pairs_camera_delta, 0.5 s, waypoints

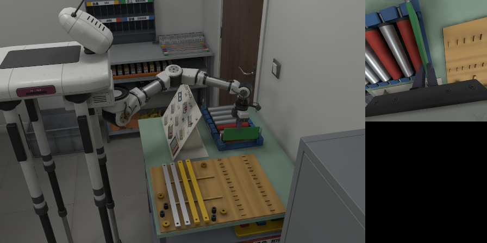R 289 35 1859, -7 85 53, 19 53 -83, 7. Base. Camera 1169, -2 -84 -54

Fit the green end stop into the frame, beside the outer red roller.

position x=+2 y=+8 z=+4 rotation rx=+0.5 ry=+1.0 rz=-1.7 grip=-7
